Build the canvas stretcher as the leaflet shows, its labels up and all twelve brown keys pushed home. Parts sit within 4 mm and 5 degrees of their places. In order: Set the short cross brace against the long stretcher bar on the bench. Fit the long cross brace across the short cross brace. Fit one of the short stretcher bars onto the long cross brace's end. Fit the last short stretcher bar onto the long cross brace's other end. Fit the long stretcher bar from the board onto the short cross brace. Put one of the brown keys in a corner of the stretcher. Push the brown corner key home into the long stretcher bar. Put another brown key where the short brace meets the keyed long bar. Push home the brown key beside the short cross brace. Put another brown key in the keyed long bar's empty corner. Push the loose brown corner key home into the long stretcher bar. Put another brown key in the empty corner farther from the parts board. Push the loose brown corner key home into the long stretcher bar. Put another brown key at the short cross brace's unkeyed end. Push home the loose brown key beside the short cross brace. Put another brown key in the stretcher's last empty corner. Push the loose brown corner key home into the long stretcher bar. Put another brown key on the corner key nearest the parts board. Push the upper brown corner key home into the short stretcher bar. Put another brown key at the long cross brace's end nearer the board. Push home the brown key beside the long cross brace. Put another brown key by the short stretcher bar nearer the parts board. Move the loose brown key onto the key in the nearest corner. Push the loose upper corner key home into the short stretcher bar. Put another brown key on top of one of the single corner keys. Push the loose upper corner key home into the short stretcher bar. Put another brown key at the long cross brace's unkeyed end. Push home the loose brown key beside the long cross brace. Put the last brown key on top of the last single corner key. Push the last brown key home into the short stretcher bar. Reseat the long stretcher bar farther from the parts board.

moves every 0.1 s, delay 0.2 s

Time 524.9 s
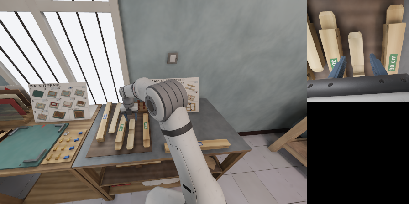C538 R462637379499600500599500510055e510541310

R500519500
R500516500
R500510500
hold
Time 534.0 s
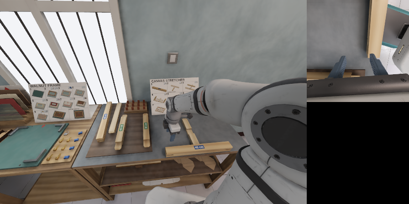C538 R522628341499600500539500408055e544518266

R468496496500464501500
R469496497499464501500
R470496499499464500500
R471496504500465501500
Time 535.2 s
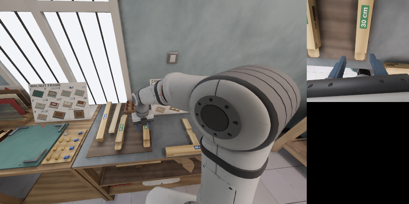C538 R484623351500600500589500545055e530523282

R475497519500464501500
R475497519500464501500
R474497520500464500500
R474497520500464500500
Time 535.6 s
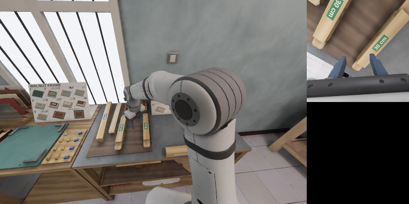C538 R474622358500600499559500581055e523527290

R475498519500464501500
R475497519500464501500
R475497519500464501500
R475497520500465501500
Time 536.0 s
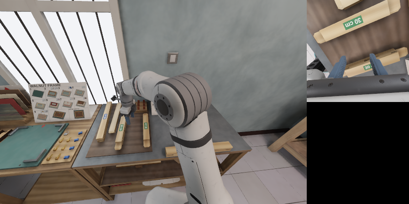C538 R461620368500600500501500600055e515533298

R475497520500465500500
R474497520501464500500
R474498519501464501500
R475497519500464501500
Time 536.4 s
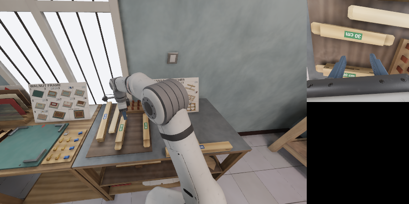C538 R452619375501600500456501590055e507541306

R475497519500464501500
R480498515500472500500
R491499507500487500500
hold
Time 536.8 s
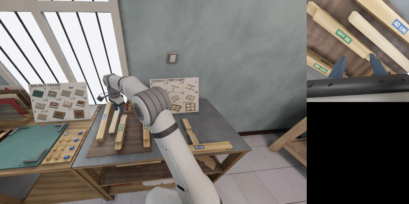C538 R441618383500600500416500555055e500551313

hold
hold
R489499508500485500500
R480497516500471500500
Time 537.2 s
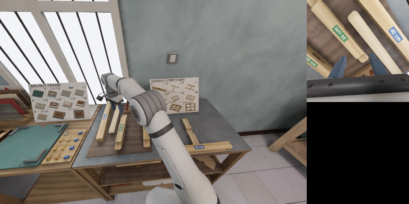C538 R439618384500600500413500549055e499551314

R478499517500470500500
R481499514500474501500
R485498511500479501500
R487499509500483500500
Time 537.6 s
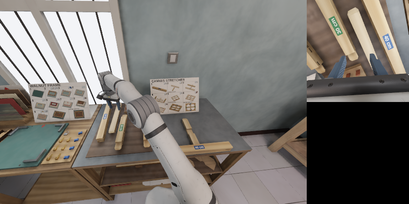C538 R432617390500600500401500515055e492565321

R491499506500488500500
R495499504500493500500
hold
hold
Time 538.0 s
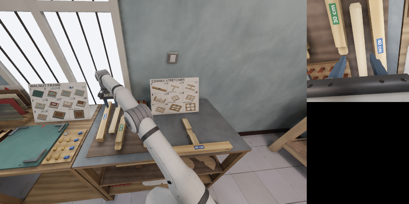C538 R427616393500600500400500492055e487577325

hold
hold
hold
R499513499
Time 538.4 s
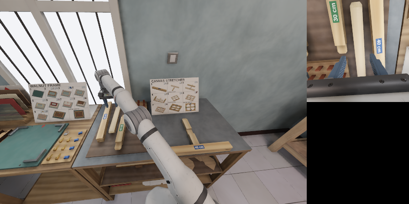C538 R427616393500600500400500491055e487578326

R499526498
R499535497
R499538498
R499538498
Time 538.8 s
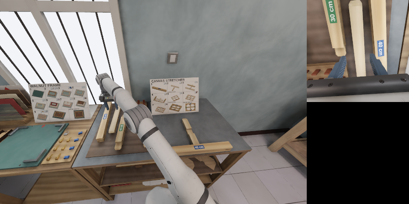C538 R426626393500600500400500491055e488574324

R499535498
R499527498
R499521499
R500518500
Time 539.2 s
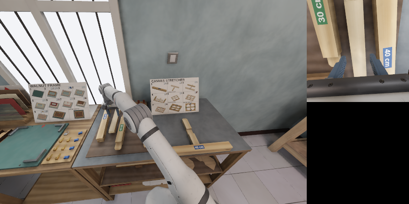C538 R426642392500600500400500491055e488574323

R500516500
R501509500
R500503500
hold
